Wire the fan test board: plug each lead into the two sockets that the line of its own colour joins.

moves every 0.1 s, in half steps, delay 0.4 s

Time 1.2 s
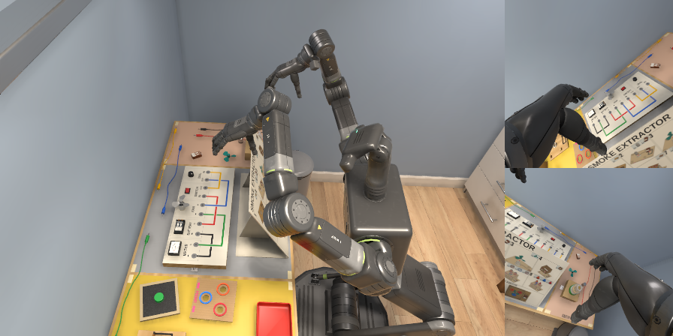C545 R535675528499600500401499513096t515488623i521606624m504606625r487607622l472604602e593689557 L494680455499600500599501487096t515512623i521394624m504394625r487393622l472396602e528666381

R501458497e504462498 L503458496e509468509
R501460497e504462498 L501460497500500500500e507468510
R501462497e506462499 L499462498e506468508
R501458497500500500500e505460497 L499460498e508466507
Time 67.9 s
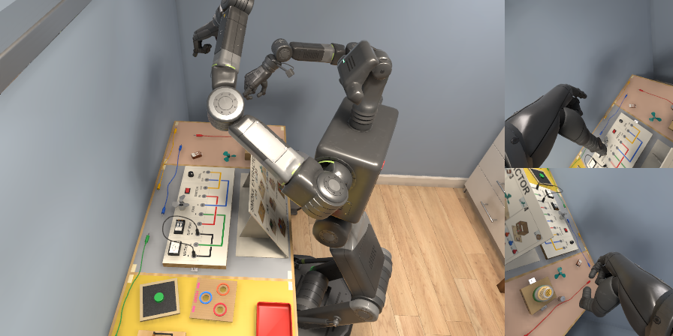C545 R509702557493599515412501452010t518529607i518564608m507543574r490541566l479539560e608663575 L471635512500600500590500456072t515512623i515395624m506456575r490460566l478461561e488630435

hold
L496484492500496500500t500497501i500508502e510480498
L489476484500494500500t500492502i500514502e510470490
L477492469502490500500t500489501i500516497e493478470
L465520457502488500500t500488501i500512494e476492451
L454548447502484500500t500490498i500510487e468498433
L452568442504482498500t500491493i501511485e463504421
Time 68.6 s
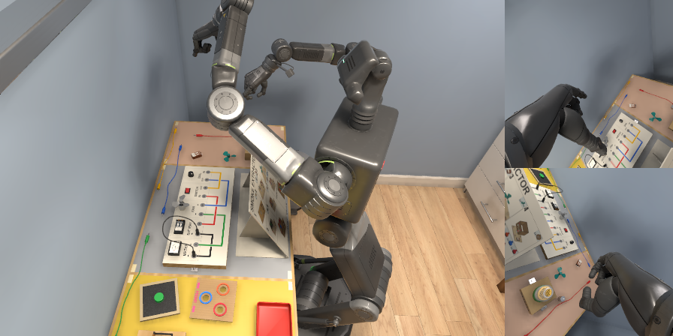C545 R509702557493599515412501452010t518529607i518564608m507543574r490541566l479539560e608663575 L470633511500600499590500457069t515511623i515399625m506456574r490460566l478461560e489627434

L454582437506480498500t500489487i501511489e461518421
L454588435506480498500t500489484i501510495e460536427
L458590437506478498500t501490488i501509499e462548433
L460592437508478498500t501489493i501505499e466554435
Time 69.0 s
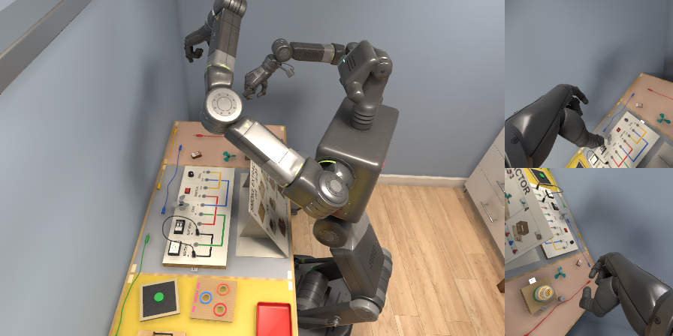C545 R509702557493599515412501452010t518529607i518564608m507543574r490541566l479539560e608663575 L462640502500600501594500467045t515497624i515417616m506456574r490460566l478461560e482626419

L462594435508478500500t501490498i501505500e472554435
L464594433508478500500t501489499i501505500
L468594435508476500500t500497500i500502500
L470596435508476500500t500495498i501509496m500500498r500500498l501500498
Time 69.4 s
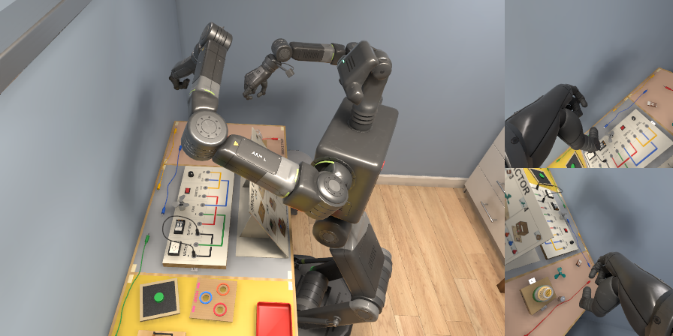C545 R509702557493599515412501452010t518529607i518564608m507543574r490541566l479539560e608663575 L453659490501600506598500482025t516483608i517430608m506456574r490460566l478461560e474636404

L472594435508478500500t500501500i500502500m501500500r499500500l501500500
L472594433508478500500t501498500m500500501r499500500e498548438
L472596433508478500500t500499500i500501501m500500501r500500501l500500501e500560442
Re500500500 L472598433508478502500t501490496i502509495m500500498r500500498l500500498e504562444
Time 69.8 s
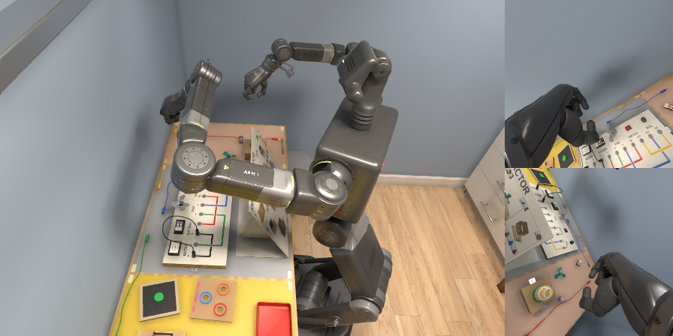C545 R509702557493599515412501452010t518529607i518564608m507543574r490541566l479539560e608663575 L445680476500599512600500499013t517473607i518434608m506456574r490460566l478461560e470648390

L470598435508480502500t500499500i500500499m500500501r501500500l500501500
L470600433508480502500i499496501m500500501l500500501
L468588437510482504500r500500501l500500501
L466596435508482502500e517538455
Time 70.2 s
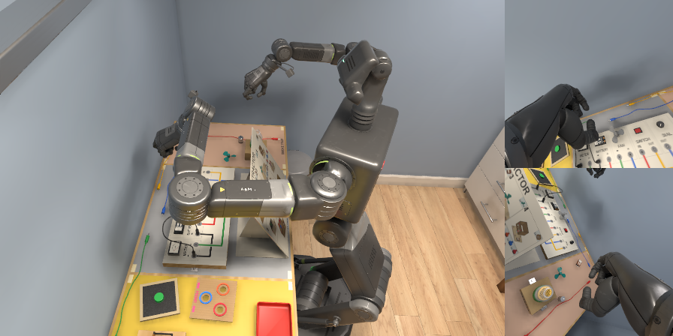C545 R509702557493599515412501453010t518529607i518564608m507543574r490541566l479539560e608662575 L439701463497598518599500516009t517471606i518438607m506456574r490460566l479461560e470660377

L464596437508484502500
L462596439508486504500
L460598439508490504500
L460596443508494504500
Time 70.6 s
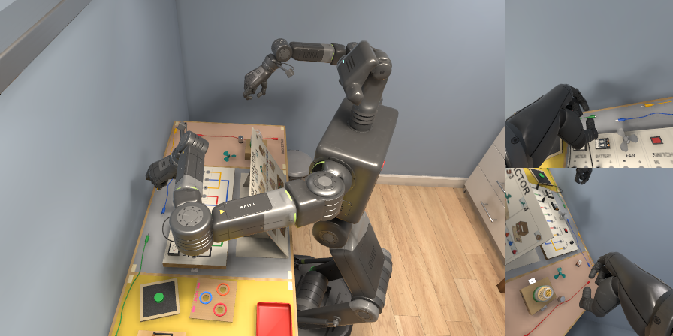C545 R509702557493599515412501452010t518529607i518564608m507543574r490541566l479539560e608663575 L431722449493597524596500529009t517470606i518436607m506456574r490460566l479461560e473671366

L462592449506498504500e514530486
L465588459506500504500e508528498
L473576473
L481564483504500502500
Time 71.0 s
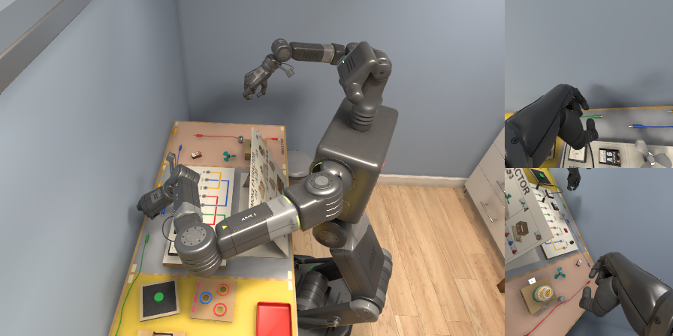C545 R509702557493599515412501452010t518529607i518564608m507543574r490541566l479539560e608663575 L423744437489595528593500538009t517470606i518436607m506456574r490460566l478461560e477680359

L488548492
L494538498502500502500
L498520502502500502500
L500506500
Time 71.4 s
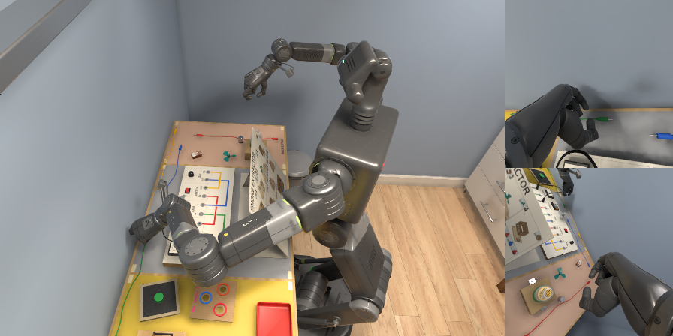C545 R509702557493599515412502452010t518529607i518564608m507543574r490541566l479539560e608663575 L416762429487594532593500538009t517470606i518436607m506456574r490460566l478461560e478686359

hold
hold
hold
hold
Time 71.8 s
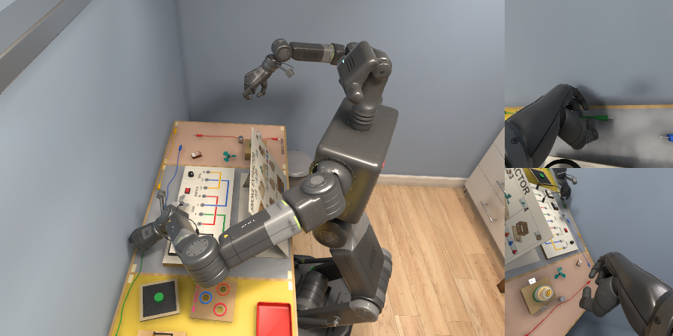C545 R509702557493599515412502452010t518529607i518564608m507543574r490541566l479539560e608663575 L414769429487593533593500538009t517470606i518436607m506456574r490460566l478461560e479689361

L502496498
L502494498
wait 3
L498512508502506502500t500502500i500499500
L495528516504512502500
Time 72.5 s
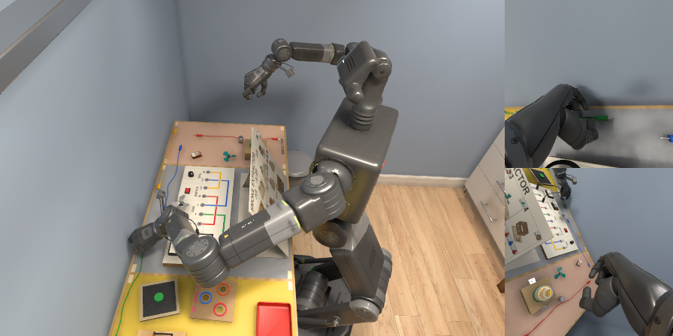C545 R509702557493599515412502452010t518529607i518564608m507543574r490541566l479539560e608663575 L414769429486593533592500538009t517470606i518436607m506456574r490460566l478461560e479689361

L495534520506516502500t500501500
L495532520506514502500e499516518
L496528512504508502500e499512516
L496524504502504502500
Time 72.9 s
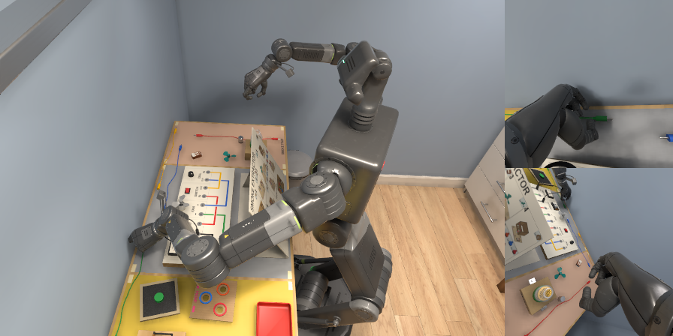C545 R509702557493599515412502452010t518529607i518564608m507543574r490541566l479539560e608663575 L413772431487593535594500534011t517472606i518435607m506456574r490460566l478461560e479690362

L496518500i500498500
L496512498i500498501
Li500497501
hold
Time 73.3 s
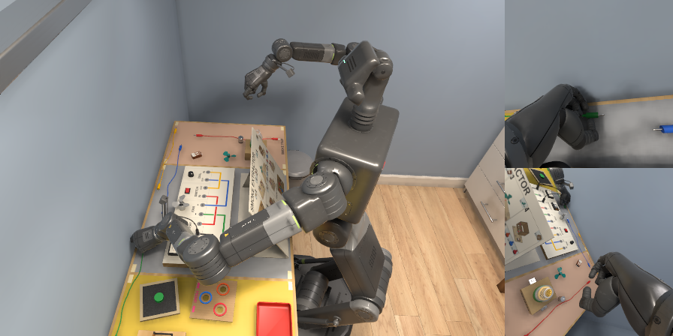C545 R510702557493599515412501452010t518529607i518564608m507543574r490541566l479539560e608663575 L413778434488591539596501528010t517471606i518436607m506456574r490460566l478461560e479694365

hold
Lt500495500i500505500
hold
L496502498
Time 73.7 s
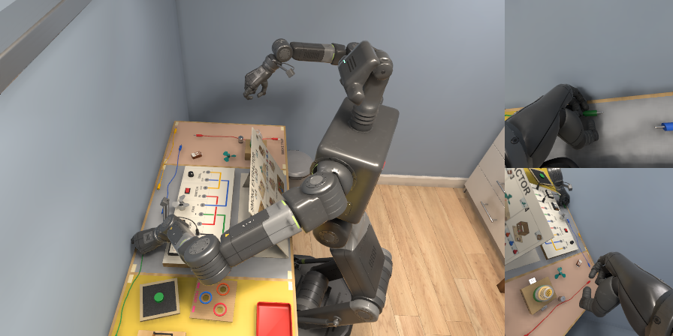C545 R510702557493599515412501452010t518529607i518564608m507543574r490541566l479539560e608663575 L413779434487591539596502528011t517471606i518435608m506456574r490460566l478461560e479695366

Lt500498500i501505500
Li501505500
Lt500502499i500501499
L502502500t500498498i500503497m500500498r500500498l501500498
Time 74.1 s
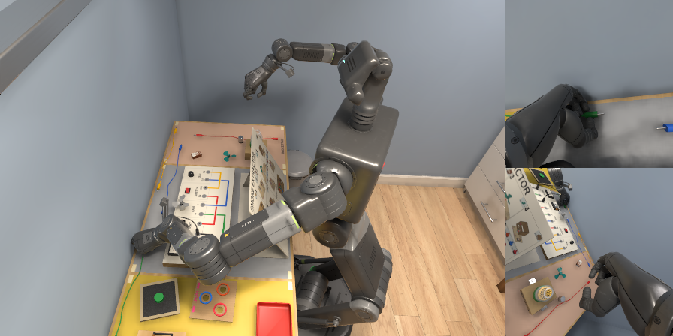C545 R509702557493599515412502452010t518529607i518564608m507543574r490541566l479539560e608663575 L412780434488591539596501528004t517467606i518440608m506456574r490460566l478461560e479695366

L502504498i500502498m500500497r500500497
L502504498t500498499i500501499m500500497l501500497
L502504498t500498500i500503500m500500497r500500497
Lt500497499i501504499m500500497r500500497l501500497
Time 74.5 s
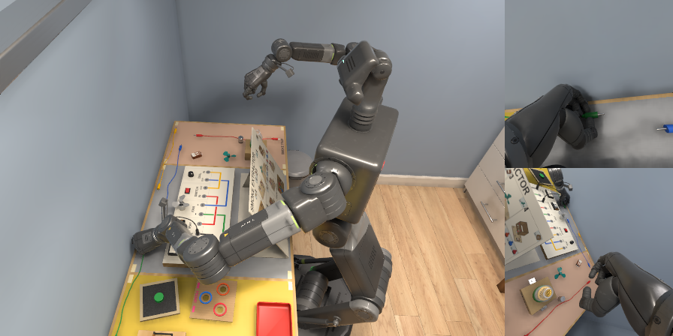C545 R509702557493599515412502452010t518529607i518564608m507543574r490541566l479539560e608663575 L412780434488591539596501527004t517468606i518442607m506456574r490460566l479461559e479695366

Li501505499m500500497
L502506498t500496498i501505498m500500497r500500497l500500498
Lt500495498i501506498m500500497l500500498
Li501507497m500500497r500499497l500500498
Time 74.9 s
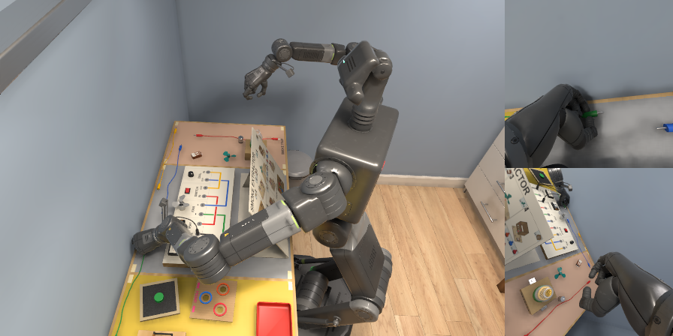C545 R509702557493599515412501452010t518529607i518564608m507543574r490541566l479539560e608663575 L412780434488591539596501527002t518466605i519443607m506456570r490460562l479461556e479695366

Lm500500497l500499498
Lm500500497
Li501506497m500499498r499499499l500499499
hold
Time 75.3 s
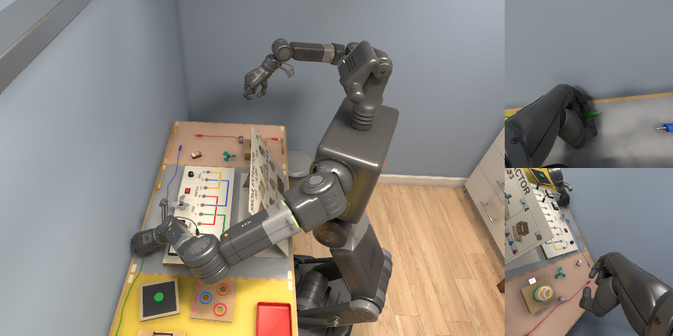C545 R509702557493599515412501452010t518529607i518564608m507543574r490541566l479539560e608663575 L412780434488591539596501527001t518466605i519443607m506456566r490460559l479461553e479695366

L502490496
L504472490498500500500m500499499r500499499l500499499
L507450480494502502500t500494497i501506498
L513432468492504504500t500497498i501504499r500499499l500499499
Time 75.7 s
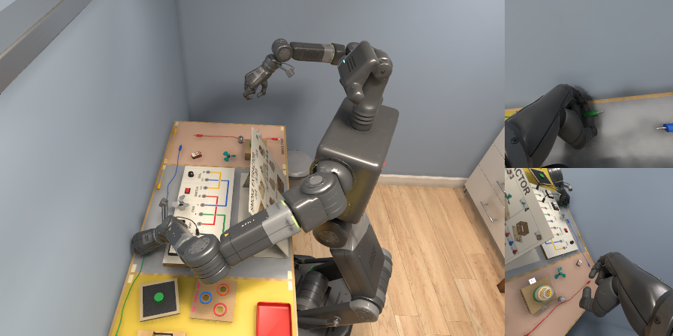C545 R509702557493599515412501452010t518529607i518564608m507543574r490541566l479539560e608663575 L412780434488591539596501527001t518466605i519443607m506455563r490459557l478460552e479695366

L515420456490504506500t499497499i500503500m500501501r500499500
L516410443486506508500i500504499l501500501e516446439
L514406434484508509500t500496498i501505498e524438433
L512402426482508511500i501506497e534442431
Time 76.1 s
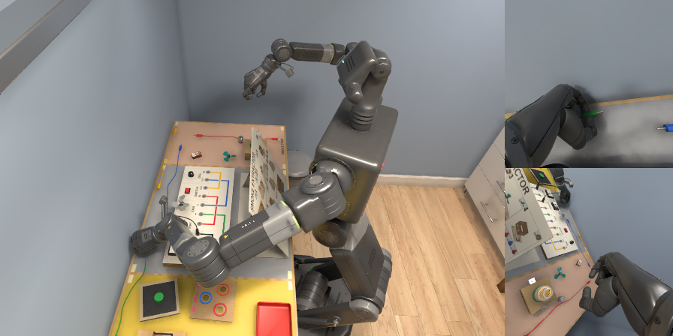C545 R509702557493599515412502452010t518529607i518564608m507543574r490541566l479539560e608663575 L414771430488593536597503526002t518466606i519443608m506455563r490458556l478459551e480690360

L507402416480508511500t500494497i501507496l500500499e544448429
L503406408480508513500m500499499e552452430
L499412402478508513500t500492496i501507496r500499499
L493414398478508515500t500494497i501506497
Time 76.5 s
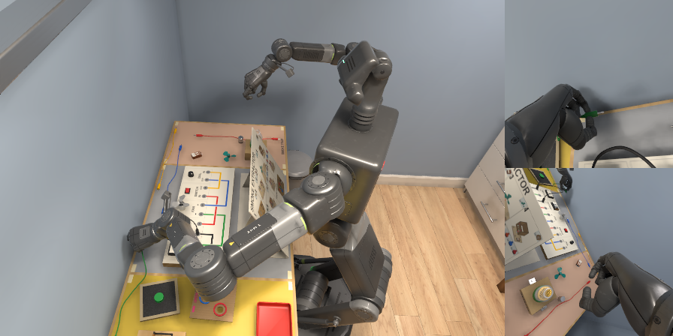C545 R509702557493599515412502452010t518529607i518564608m507543574r490541566l479539560e608663575 L416752416482595526597512520002t518466606i519443608m506456564r490457557l479459552e485678345

L487418400480508515500t501496498i501504498
L485418400480508515500t500497499i500503499m500500501l500500501
L485420408480508515500m500501502r500501501
L487420416482508515500t500497498
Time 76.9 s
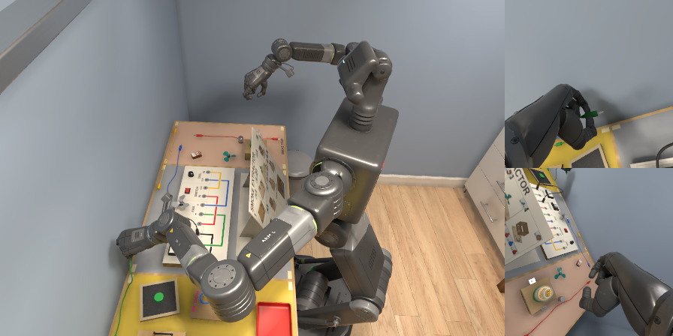C545 R509702557493599515412501452010t518529607i518564608m507543574r490541566l479539560e608663575 L415733394474596512596525512002t518466606i519444608m506455563r490457556l478459551e497669331

L490416430484508515500l501500501
L494410446484508515500
L503406466486508512500
L512400490490508510500
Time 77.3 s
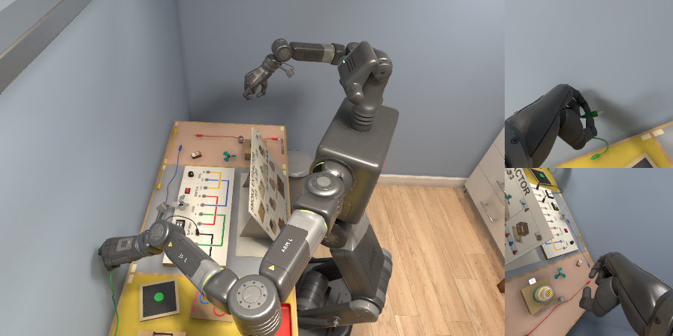C545 R509702557493599515412502452010t518529607i518564608m507543574r490541566l479539560e608663575 L412715374464593501593536502002t518466607i518443608m506456564r490457557l478459551e510665322

L518396509492508508500
L527390529492510508500
L536394547494512506500
L542394561496512504500
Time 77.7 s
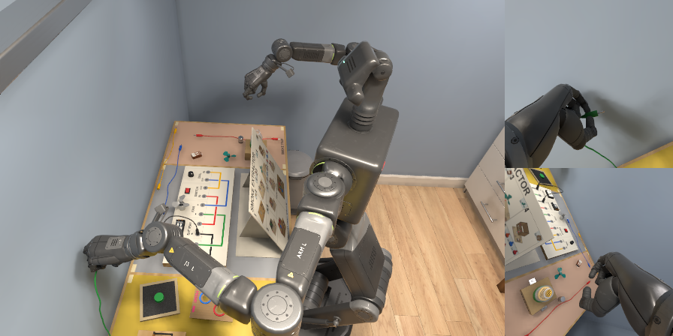C545 R509702557493599516412502452010t518529607i518564608m507543574r490541566l479539560e608663575 L412695366456589494589544493002t518466606i518443608m506456564r490458557l479459552e518664318

L546400573498512500500
L553406582498512500500i501504498r500500501
L557422588500512498500i501505497
L563434594500514496500i501504498r499500500
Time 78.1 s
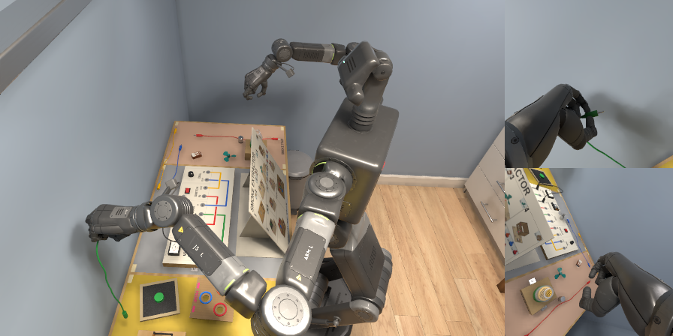C545 R509702557493599516412502452010t518529607i518564608m507543574r490541566l479539560e608663575 L419672374451587494586548484002t518466606i518443608m506456564r490458557l479459552e517663319

L565448594500514496500r500500499e445478538
L565462596500514496500e445470542
L567476600500516494500t500496498i501505497m500500499
L569490602502516492500t500495498i501506497l500500499
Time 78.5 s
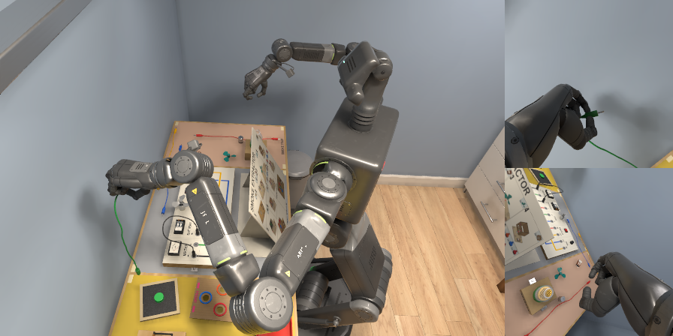C545 R509702557493599516412502452010t518529607i518564608m507543574r490541566l479539560e608663575 L431655393451587499585547475002t518466606i519443608m506456565r490458558l479459552e506661325

L569498604502516490500t500494497m500499499r500499499
L567504606502516490500i501507496m500499499e444464568
L563510608500516492500t500493496e446462576
L562514610500518490500i501507496
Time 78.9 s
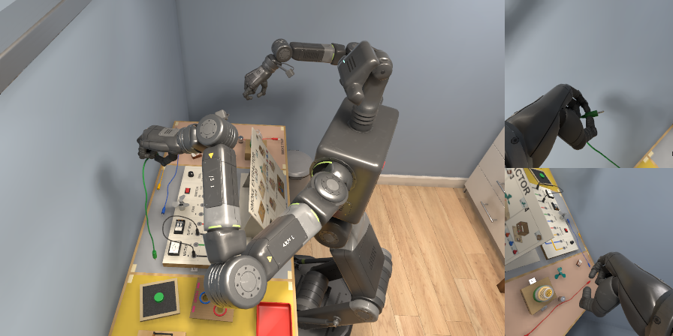C545 R509702557493599516412502452010t518529607i518564608m507543574r490541566l479539560e608663575 L446650414455589504583544466002t518466606i519444608m506456564r490458557l478459552e494655335

L560514616500518490500t500492496i501508496
L554514620500518490500
L548514621500518490500t500493497i501507497e463470609
L546512619500518490500t500494497r499500499
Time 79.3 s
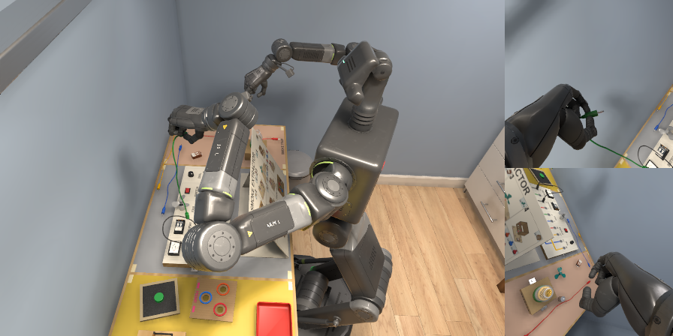C545 R509702557493599516412502452010t518529607i518564608m507543574r490541566l479539560e608663575 L460652438462592509581538456002t518466606i519444608m506455563r490457556l478459551e482647351

L542512615500516492500t500493497
L537518609500516492500l500499500
L533520599500516492500t500494497i501506497
L529524589498516492500i501507497
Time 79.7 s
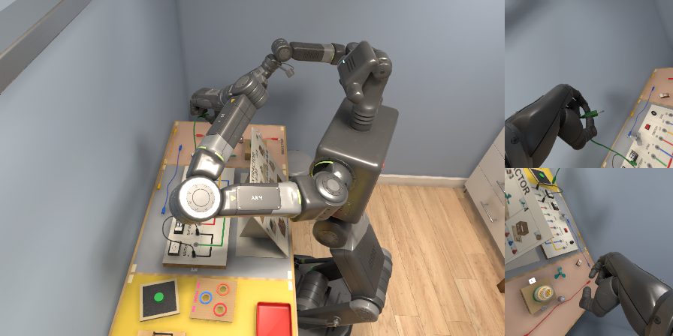C545 R509702557493599515412502452010t518529607i518564608m507543574r490541566l479539560e608663575 L471655465470595513577532445002t518466606i519444608m506455563r490457556l478459551e473641375

L526528573496516494500t501493496i502507496e500506564
L524536559496516494500t501492496i502508495e500512550
L519542543496516494500e497520532
L515548526496514496500t500493497i500507497
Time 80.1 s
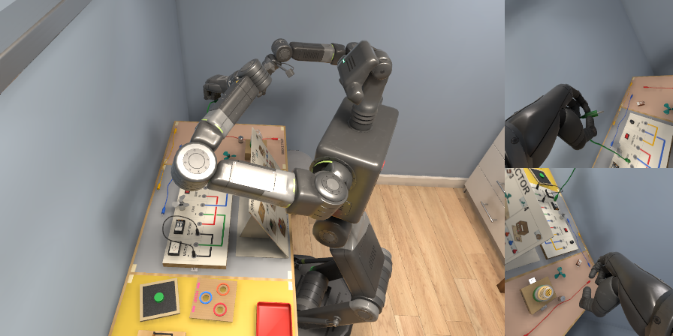C545 R509702558493599515412502453010t518529607i518564608m507543574r490541566l479539560e608663575 L479660487478597514572526436002t518466606i519444608m506455563r489457556l478458551e471641397

L510556510496512498500t500494497i500506497
L506560494494512498500t500496498i500504498
L497564478492512498500m500501501r500500501l501501501
L493568466492510500500r500501501
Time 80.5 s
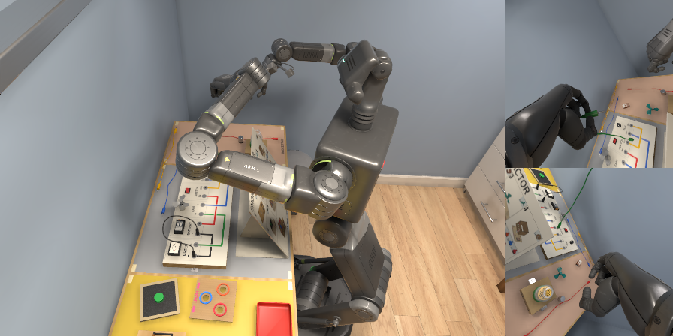C545 R509702557493599515412502452010t518529607i518564608m507543574r490541566l479539560e608663575 L483670498483598512565520427002t518466606i519444608m506455563r489457556l478458551e471645405

L484570452492508502500m500501502
L476570441490508504500
L466568433490506506500e498530432
L458570423490504508500e501528420
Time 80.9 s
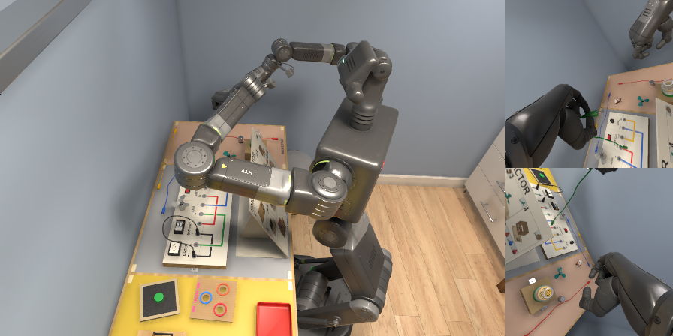C545 R509702557493599515412501452010t518529607i518564608m507543574r490541566l479539560e608663575 L483684495485599508559515421002t518466606i519444608m506456564r490457557l478459552e469653401

L451570416488504508500
L445570410488502510500
L441570408488502510500
L441568406488502512500
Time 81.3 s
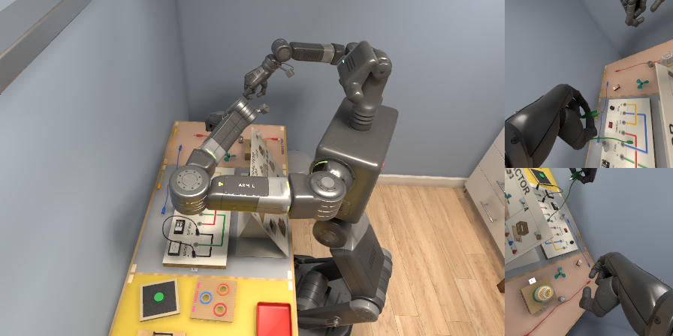C545 R509702557493599515412501452010t518529607i518564608m507543574r490541566l479539560e608663575 L476699481481598501555512417001t518466606i519444608m506456565r490458557l478459552e468660386

L441570406488500514500e533524411
L447572410488498514500e534518423
L455574413488498514500
L465576419488498512500
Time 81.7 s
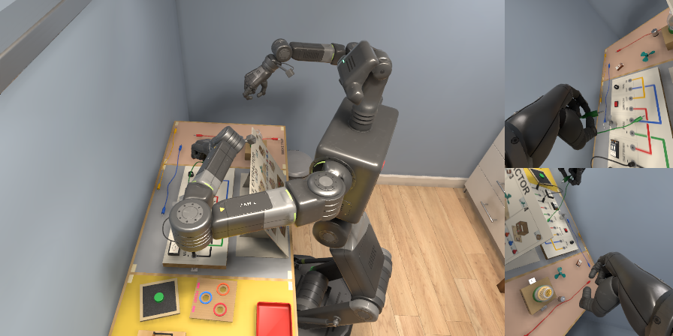C545 R509702557493599515412501452010t518529607i518564608m507543574r490541566l479539560e608663575 L463715461473596493552509415001t518466606i519444608m506456565r490458557l478459552e473668366

L476578425490498512500
L486578434490498512500
L494578444492498512500
L502576452492498512500
